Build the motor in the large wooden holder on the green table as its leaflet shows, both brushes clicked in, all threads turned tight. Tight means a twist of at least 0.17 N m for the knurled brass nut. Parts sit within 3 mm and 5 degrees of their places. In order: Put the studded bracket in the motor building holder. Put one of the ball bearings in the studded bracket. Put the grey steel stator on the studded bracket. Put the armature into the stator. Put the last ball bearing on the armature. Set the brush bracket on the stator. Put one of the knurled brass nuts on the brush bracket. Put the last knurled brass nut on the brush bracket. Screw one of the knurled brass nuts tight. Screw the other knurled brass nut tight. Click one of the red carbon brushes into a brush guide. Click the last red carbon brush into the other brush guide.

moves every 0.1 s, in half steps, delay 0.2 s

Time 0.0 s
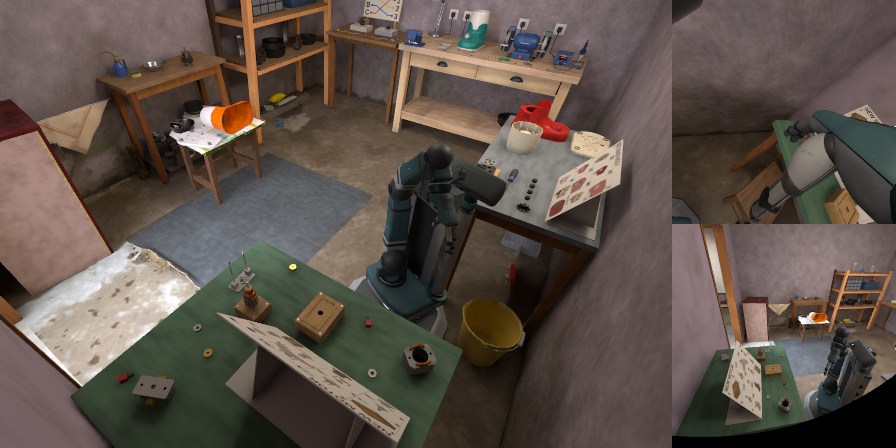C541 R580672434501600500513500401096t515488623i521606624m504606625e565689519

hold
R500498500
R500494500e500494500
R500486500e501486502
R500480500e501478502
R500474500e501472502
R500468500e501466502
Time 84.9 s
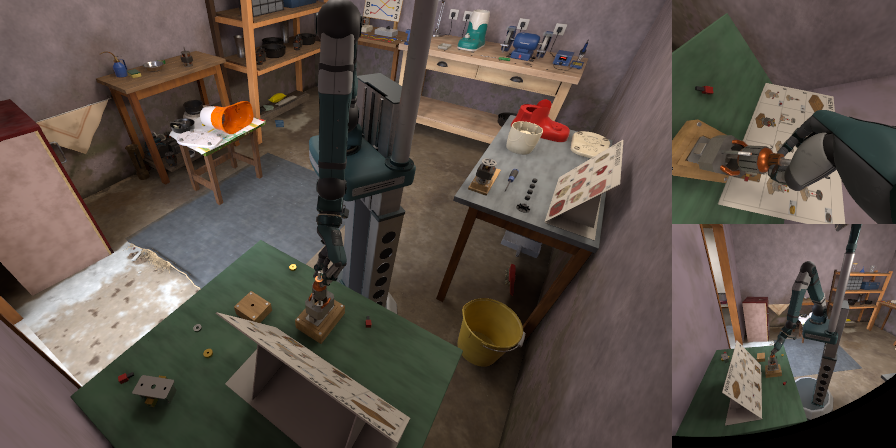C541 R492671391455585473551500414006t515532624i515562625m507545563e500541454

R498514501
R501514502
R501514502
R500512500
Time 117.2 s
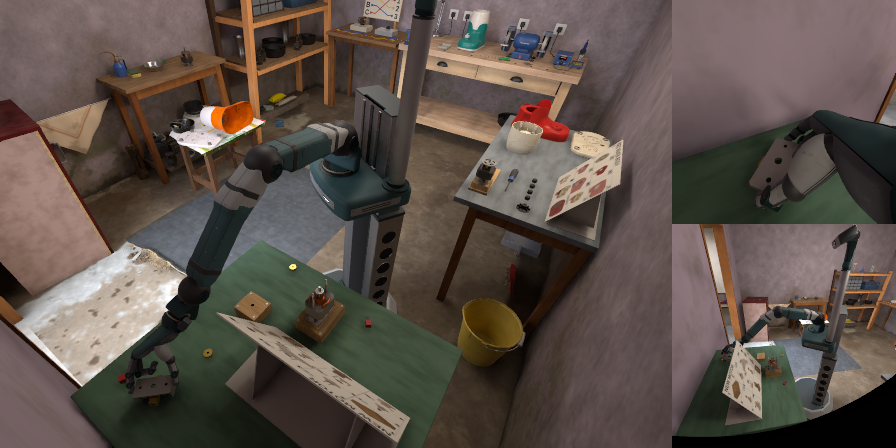C541 R394706338514573434402500479056t515498624i515595625m506543574e454614437

R499498498518488505500m500500497
R499498496524484506500m500500497
R499498496529478509500
R500498494530476511500
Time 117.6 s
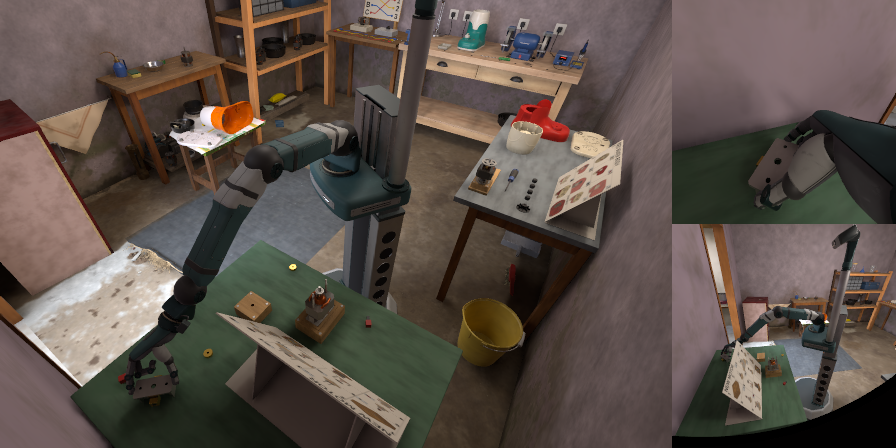C541 R394706338516581444404499472055t515498625i515594626m506544569e454614437

R500498494528474511500
R500498494526472514500
R501498496524472512500
R501498496522476511500
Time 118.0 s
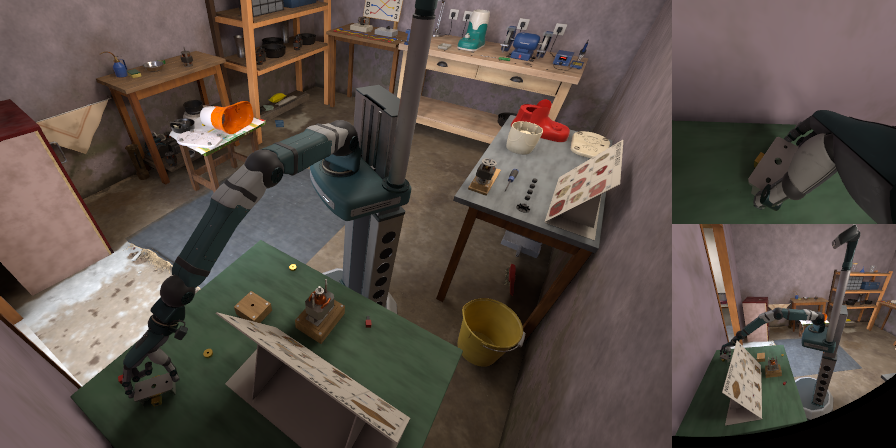C541 R394706338517591463410499456055t515498625i515594626m506544568e454617436

R501500498515480508500
R501500498508486506500
R500500500505494503500
R500500500
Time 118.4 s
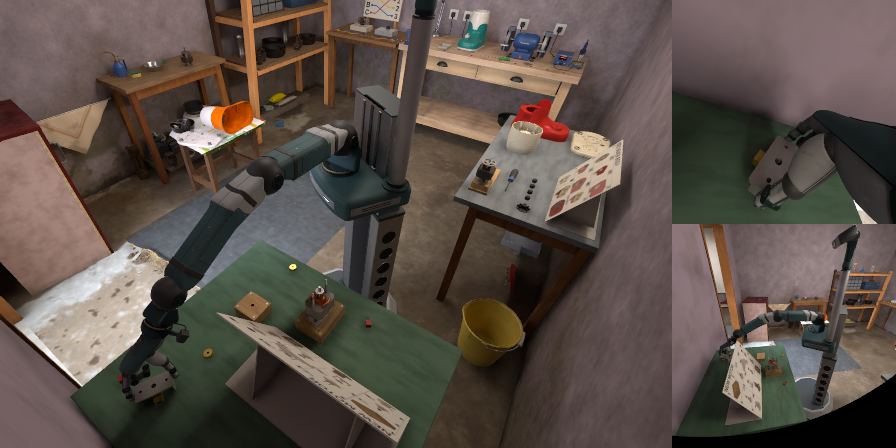C541 R394706338515596478418500442055t515498625i515594626m506544568e454622435

R500500500500500500500
hold
Rt500506500i501494500
Rt500511501i501489501m500500499
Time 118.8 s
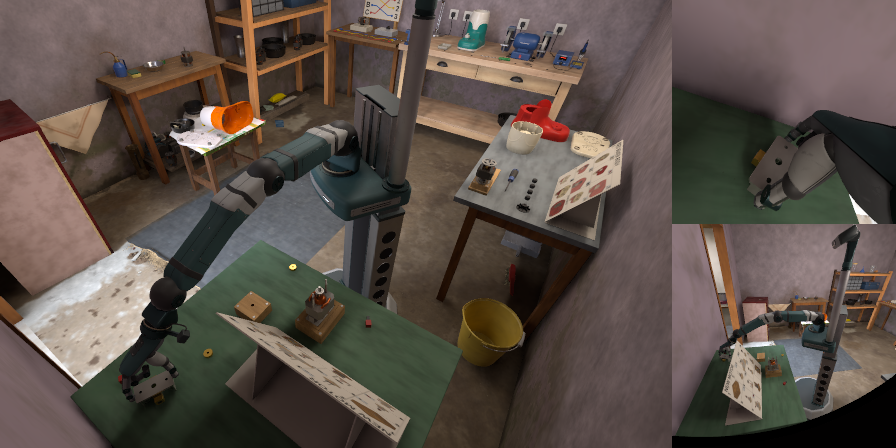C541 R394706338515597480419500441055t515498625i515594626m506544568e454622435

Rt500515501i501486501m500500497
hold
Rm500500497
Ri500486501m500501498
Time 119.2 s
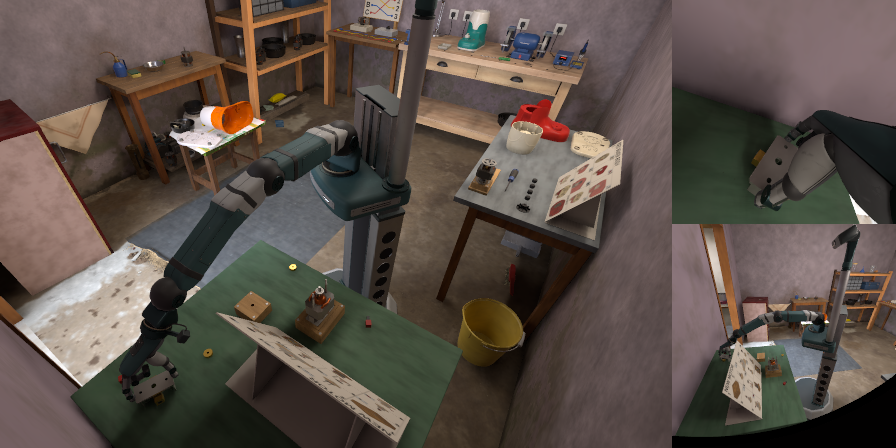C541 R394706338515597480419500441054t515499625i515593626m506544567e454622435

Rm500501498
hold
hold
R500502500
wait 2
R500486500
R501470502
